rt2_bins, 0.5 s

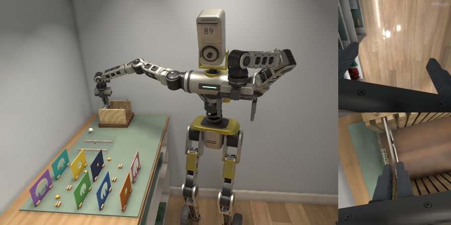R -34 -783 158, -25 -7 -97, -27 96 0, 9. L 500 196 431, 0 0 -100, 0 100 0, 110. Base. Camera 1421 325 860, -84 -36 -41, -38 93 -4

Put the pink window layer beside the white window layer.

0 173 150 153 130 125 184 196 128 128 128 128 128 128 0 128 128 128
